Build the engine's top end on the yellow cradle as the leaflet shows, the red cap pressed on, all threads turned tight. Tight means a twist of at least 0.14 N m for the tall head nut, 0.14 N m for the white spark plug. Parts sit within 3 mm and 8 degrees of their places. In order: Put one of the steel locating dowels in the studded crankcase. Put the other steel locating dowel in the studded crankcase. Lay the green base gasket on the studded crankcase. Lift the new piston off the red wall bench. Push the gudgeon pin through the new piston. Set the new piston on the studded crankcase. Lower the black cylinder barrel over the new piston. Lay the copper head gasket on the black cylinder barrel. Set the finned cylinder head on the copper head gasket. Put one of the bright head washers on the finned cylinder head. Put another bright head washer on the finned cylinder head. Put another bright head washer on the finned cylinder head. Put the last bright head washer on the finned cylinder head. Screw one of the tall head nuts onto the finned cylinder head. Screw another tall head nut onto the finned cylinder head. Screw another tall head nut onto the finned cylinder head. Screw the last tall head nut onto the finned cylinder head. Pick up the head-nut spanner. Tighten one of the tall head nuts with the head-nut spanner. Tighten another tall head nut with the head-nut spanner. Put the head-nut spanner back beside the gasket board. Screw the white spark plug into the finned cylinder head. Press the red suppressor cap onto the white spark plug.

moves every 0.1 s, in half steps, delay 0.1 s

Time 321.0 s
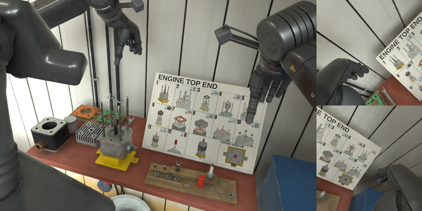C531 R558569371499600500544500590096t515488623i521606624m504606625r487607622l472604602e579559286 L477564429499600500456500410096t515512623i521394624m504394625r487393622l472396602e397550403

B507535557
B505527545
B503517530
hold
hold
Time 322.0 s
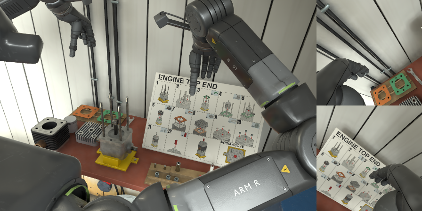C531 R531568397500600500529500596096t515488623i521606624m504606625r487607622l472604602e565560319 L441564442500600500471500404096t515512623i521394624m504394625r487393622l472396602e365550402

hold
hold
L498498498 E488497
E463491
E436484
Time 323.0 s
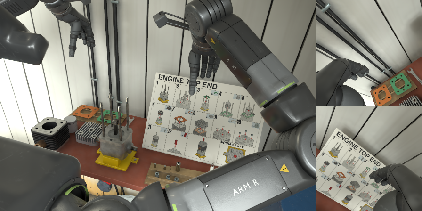C531 R531568397500600500529500596096t515488623i521606624m504606625r487607622l472604602e565560319 L442564441500600500471500404096t515512623i521394624m504394625r487393622l472396602e365550402

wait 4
Rm500499500
Ri498500500m500488501r500494501l500499500
Ri496500500m500457488r500467498l502482507
Ri495500500m501442464r502438474l505451500
Rm502457455r502445453l507438474
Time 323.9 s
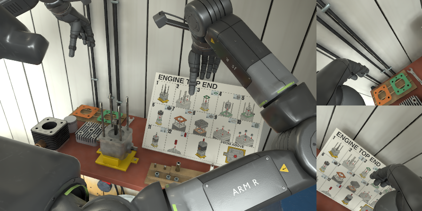C531 R531568397500600500529500596094t515488623i519606624m504588625r487595623l472600604e565560319 L441564441500600500471500404096t515512623i521394624m504394625r487393622l472396602e365550402

Ri498500500m502481466r503470452l505457455
Rr501493473l503485459
Rm500498493r500499491l500499480
Rm500499495l501500494
Rr500500498
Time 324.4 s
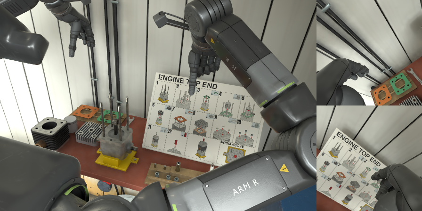C531 R531568397500600500529500596072t515488623i515605624m506544578r490539570l479539562e565560319 L441564441500600500471500404096t515512623i521394624m504394625r487393622l472396602e365550402

Rr500500498l500501499 Li501500500r500507501l500501501
Rr500500498 Li502500500m501500500r500533498l502518507
Rr500500498 Lm502500500r502561474l505549500
Li502500500r502554453l507562474
Lr504530452l505543454
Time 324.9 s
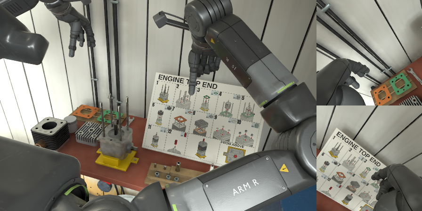C531 R531568397500600500529500596072t515488623i515606624m506543574r490539568l478539560e565560319 L441564441500600500471500404096t515512623i523395624m505394625r486431617l473418609e365550402

Rr500501499 Lr502505472
Lr500501489l501500480
Lr500500495
Ll501500496
R493500498501500504500 Ll500500498
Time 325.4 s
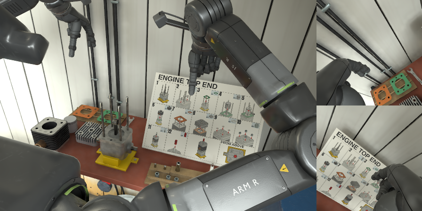C531 R531568397500600500529500596072t515488623i515606624m506543574r490540566l478539560e565560319 L441564441500600500471500404096t515512623i524395624m506394625r490460567l479461561e365550402

R484504501501498510500
R473510503500496517500
R461512503500496523500
R450514503499496534500e504512499
R439514500498494543500e505514496
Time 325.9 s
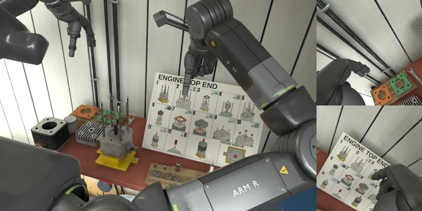C531 R525571398488599500527503596072t515488623i515606624m506543574r490540566l478539560e566562320 L441564441500600500471500404096t515512623i524395624m506394625r490460566l479461560e365550402

R430512499496496550500e507520495
R422508495495498559500e507524495
R416498491492500568500e508528493
R413484488486502577500e508530493
R417472487481504585500e508534493
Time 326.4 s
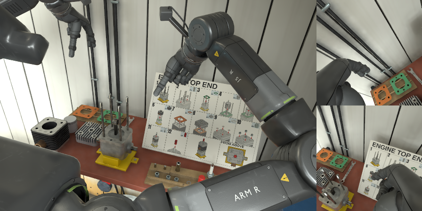C531 R503572397438578494518521596072t515488623i515606624m506543574r490540566l478539560e568568318 L441564441500600500471500404096t515512623i524395624m506394625r490460566l479461560e365550402

R425458486476508589500e509534488
R438444488468512596500e508534487
R456430494461516600500e507532485
R479422505452518606500e509538482
R504422518446520608500e507536483
